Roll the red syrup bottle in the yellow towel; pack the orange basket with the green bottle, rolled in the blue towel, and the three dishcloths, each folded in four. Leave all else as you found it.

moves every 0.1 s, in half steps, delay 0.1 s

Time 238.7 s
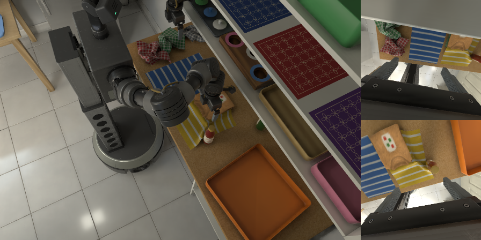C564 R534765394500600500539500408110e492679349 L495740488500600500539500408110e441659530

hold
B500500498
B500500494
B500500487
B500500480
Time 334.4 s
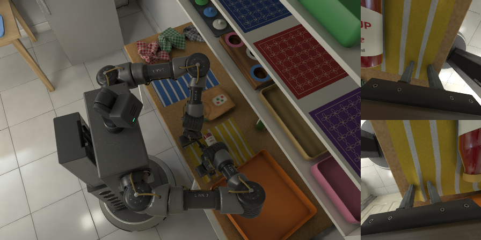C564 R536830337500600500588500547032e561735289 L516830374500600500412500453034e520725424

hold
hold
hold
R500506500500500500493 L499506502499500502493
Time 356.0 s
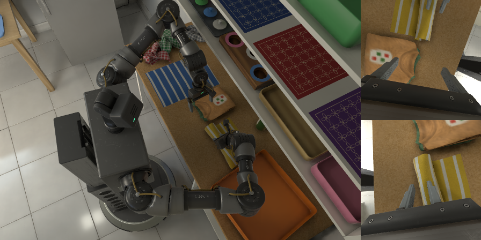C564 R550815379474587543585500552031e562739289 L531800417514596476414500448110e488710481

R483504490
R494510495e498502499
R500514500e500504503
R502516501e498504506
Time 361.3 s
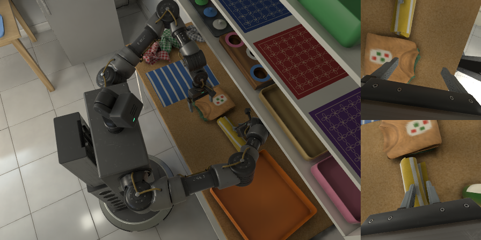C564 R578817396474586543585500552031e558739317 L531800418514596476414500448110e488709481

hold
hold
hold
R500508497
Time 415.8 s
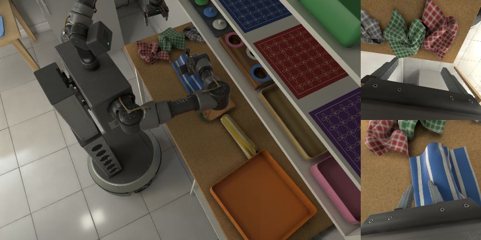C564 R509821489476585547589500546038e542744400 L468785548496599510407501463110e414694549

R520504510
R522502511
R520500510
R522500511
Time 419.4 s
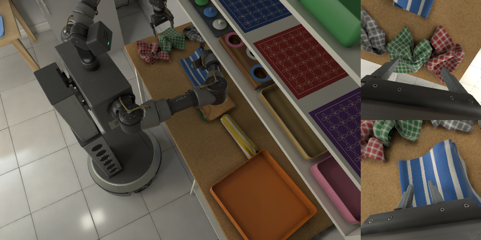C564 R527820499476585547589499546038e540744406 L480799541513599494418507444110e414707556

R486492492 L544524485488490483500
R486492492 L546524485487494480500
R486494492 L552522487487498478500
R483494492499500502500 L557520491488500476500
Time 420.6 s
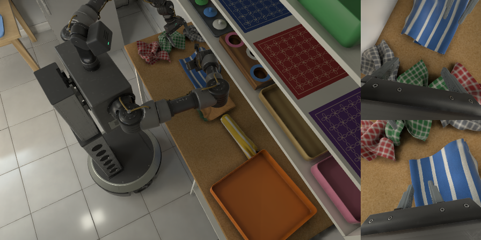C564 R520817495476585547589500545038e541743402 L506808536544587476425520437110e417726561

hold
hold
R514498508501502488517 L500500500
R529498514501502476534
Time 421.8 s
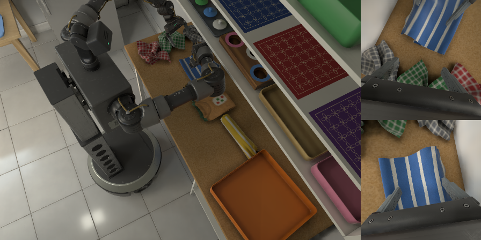C564 R536817503516587547582462542104e536736414 L506808536544587476425520437110e417726561

R534514515489508482500
R529520512483510492496
R521524508481508498500
R517522508482506501486
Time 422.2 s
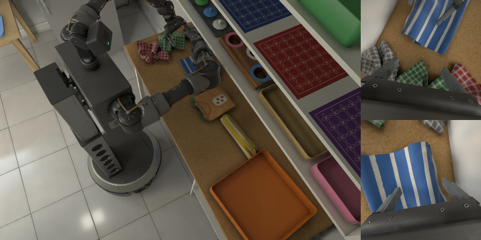C564 R541820506525589538581459541100e532736421 L506808536544587477425520437110e417726561

R515518506485504504500
R514514505488504503486
R510512503493504502500
R508510503497502500490
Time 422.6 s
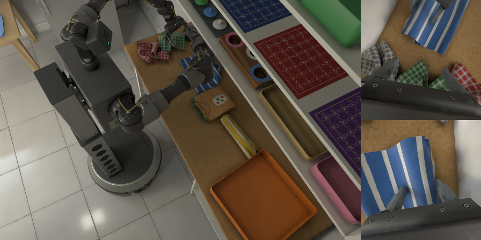C564 R544824507524593528584465543076e525738430 L506808536544587476425520437110e417726561

R505508504500500500487
R503506502500500500490
R503504502500500500490
hold
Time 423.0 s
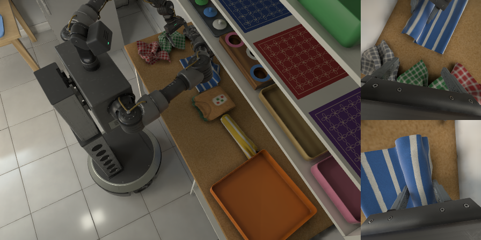C564 R545825508524593528584465543057e524740431 L506808536544587476425520437110e417726561

hold
R503502500500500500495
R503502500500500500490
hold
hold
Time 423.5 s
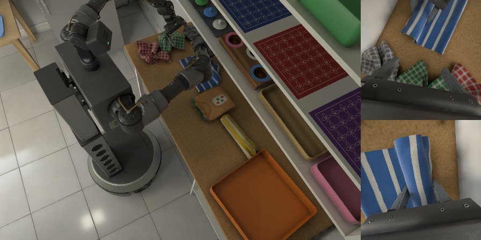C564 R545825508524593528584466543057e524740431 L506808536544587476425520437110e417726561

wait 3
R496496499502500497500
R488488496502500494500
R479482492503500492500
R471478486503498492500
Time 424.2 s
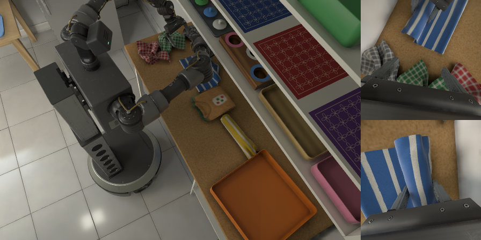C564 R544825507527592529583463542057e525738430 L506809536544587476425520437110e417726561

R458478479505498494500e513474482
R451480475505500494500
R449480471503500492500
R447478470
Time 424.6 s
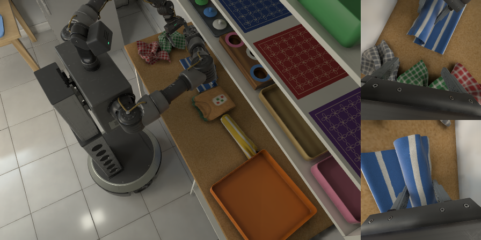C564 R537822504530590531581458542057e527735427 L506808536544587476425520437110e417726561

R449476471500500500500
R449476471
R449480471498500503500
R449482471498500503500
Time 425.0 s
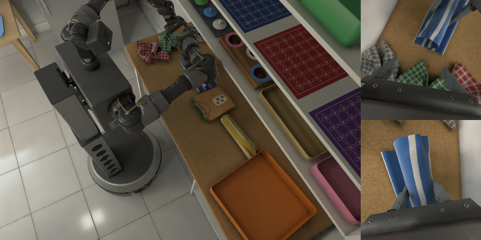C564 R527818498532589532580457541057e528732425 L506808536544587476425520437110e417726561

R448486473498500503500e496484502
R447490470499500504500e496484502
R447496470499500504500e494488505
R447502470496500505500e494496508
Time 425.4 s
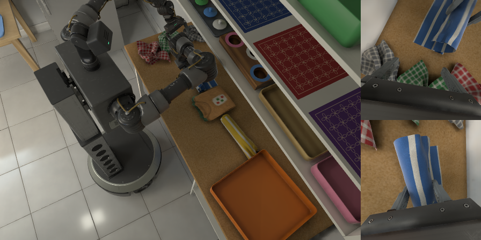C564 R517815493529591531581460542057e528729426 L506808536544587476425520437110e417726561

R446504469496500505500e488488513
R444504471498500506500e484478515
R444508471498500506500e484484515
R447506470e486494515
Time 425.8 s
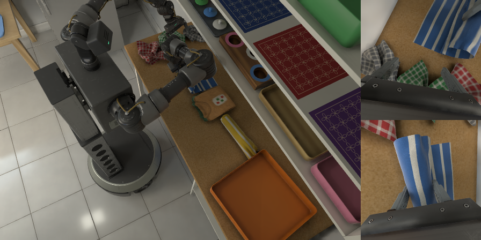C564 R505817486526592529583464543057e525726428 L506809536544587476425520437110e417726561

R449510471498500503500e483498520
R450510473e472488527
R454512475e468482529
R458512479e468488529
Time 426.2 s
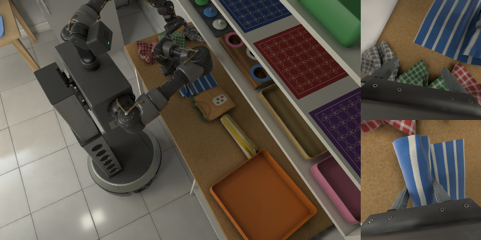C564 R495819481524593528584466543057e520724433 L506809536544587476425520437110e417726561

R468510483e480500520
R477508488e488504513
Re492502507
hold
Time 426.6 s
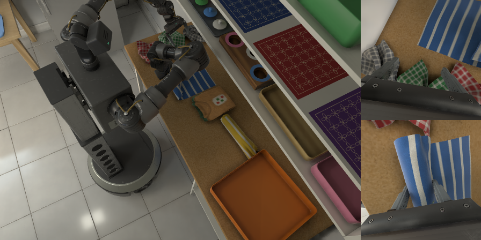C564 R489822478524593528584466543057e518724436 L506809536544587476425520437110e417726561

hold
R498496499
hold
R500496500498500506500
R500496500491500518500
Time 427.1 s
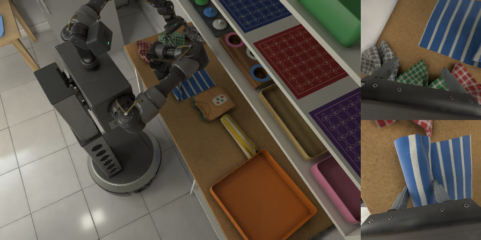C564 R489822478524593527584466543057e517724436 L506808536544587476425520437110e417726561

R502498501487500528500
R504500501486500532500
R506500502484500531500
R503500502484500531500
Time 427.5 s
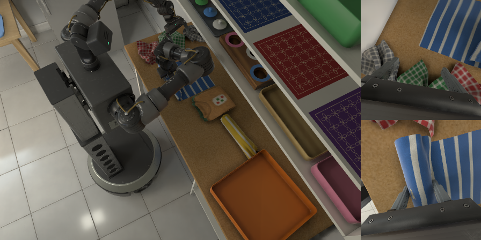C564 R489822478508598519588484545057e524727429 L506808536544587476425520437110e417726561

R502498504486500532500
R503500502487500530500
R506500502486500529500
R504500501484500531500
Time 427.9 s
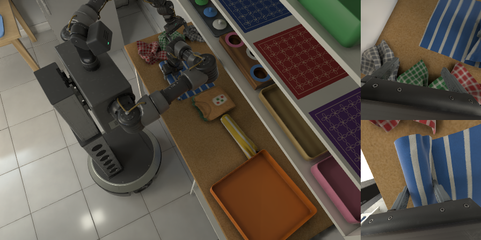C564 R490823478483598507588512546057e530732424 L506808536544587476425520437110e417726561

R504500501483500532500e498518503
R503500502483500532500
R505500504484500531500
R504502501484500531500
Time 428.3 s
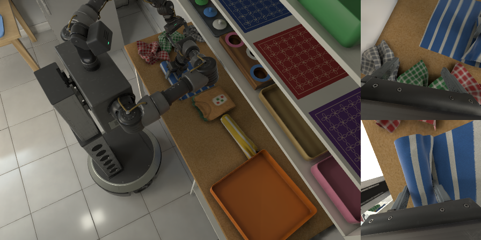C564 R491823479464593497584534543057e529735424 L506808536544587476425520437110e417726561

R504500501488502523500
R502498501
R500496500498500503500
hold
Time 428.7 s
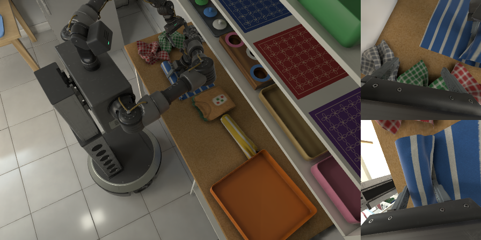C564 R492824479449585490577551539057e527739427 L506809536544587476425520437110e417726561

hold
hold
hold
hold
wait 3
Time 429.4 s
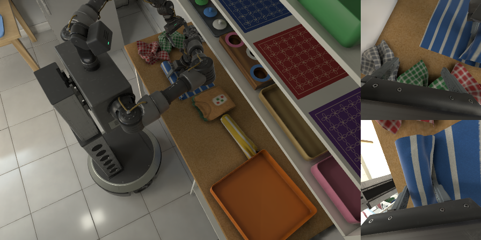C564 R492824479449585489577551539057e527739428 L506808536544587476425520437110e417726561

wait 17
R503498502500500503500
R508500503
R511500506
R514498505
R515498506
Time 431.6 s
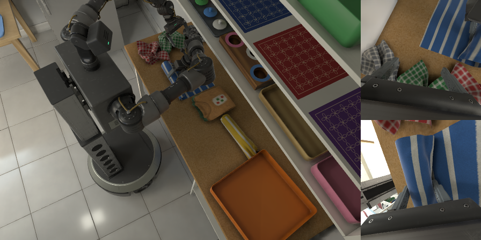C564 R493825480448585489576552539057e526739429 L506809536544587476425520437110e417726561

R515498506
R512500507
R508500506
hold
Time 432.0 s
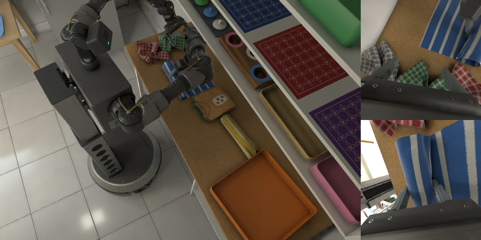C564 R496825481448585489576552539057e525739430 L506808536544587476425520437110e417726561

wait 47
R500498500
hold
hold
hold
hold
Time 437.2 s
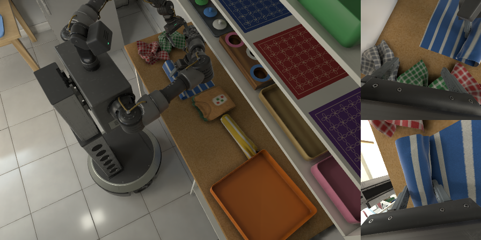C564 R496825482448585489576552539057e525739430 L506808536544587476425520437110e417726561

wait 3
R500500500500500500515
R500500500500500500507
hold
hold
R503506500500500500507
R503504500504500491500
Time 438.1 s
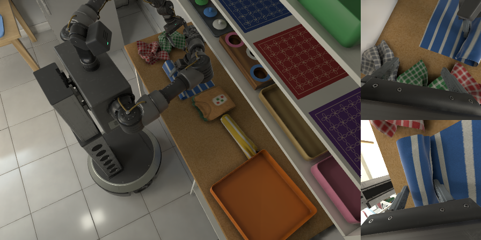C564 R496824482448585489576552539064e525739430 L506808536544587477425521437110e417726561

R504506498510500477518
R506510499514500468500
R509510502517500468500
R509506502517500468500
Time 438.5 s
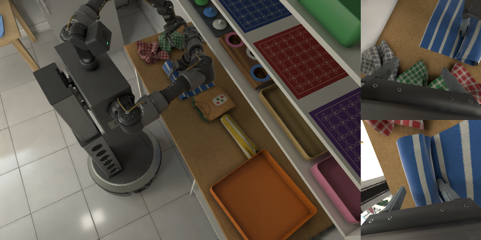C564 R496825481459591494582539542081e527737427 L505808536544587477425521437110e417726561

R502502501517500468500
R499500502517500468500
R499500502517500468500
R502500501517500468500
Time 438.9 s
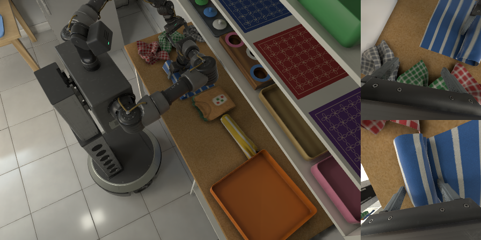C564 R497826482483598507588512545082e529733424 L506808536544587476425520437110e417726561

R503500500517500468500e490478510
R503500500517500468500
R502498501517500468490
R502498501517500468500
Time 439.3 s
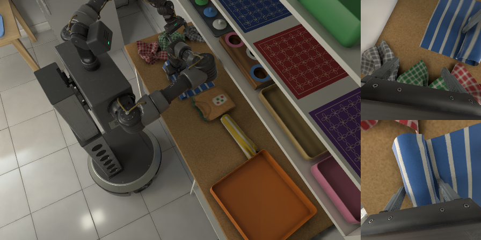C564 R498826482503598517589489545082e527730426 L506808536544587476425520437110e417726561

R502500501515500466500
R502500501510500477500
R500500500506500489500
hold
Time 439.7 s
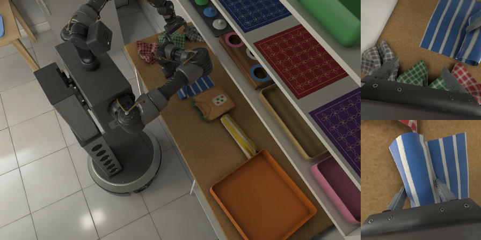C564 R498826482523593527584467543072e522729432 L506808536544587476425520437110e417726561

R501500498500500500473
hold
hold
hold
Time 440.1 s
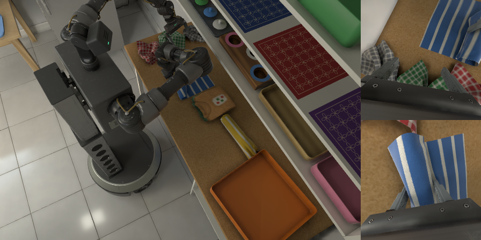C564 R498826482524593528584466543057e522729432 L506808536544587476425520437110e417726561

hold
hold
hold
R501500498496500509500
R504500501489500522500
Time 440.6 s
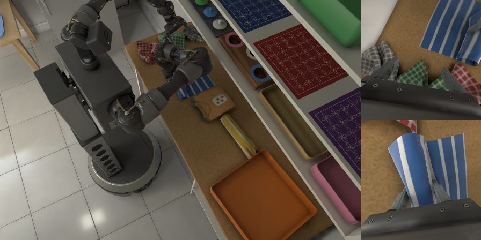C564 R498826482524593527584466543057e522729432 L506808536544587476425520437110e417726561

R506500502484500531500
R506500502484500531500
R506500502484500531500
R506500502484500531500e510506487
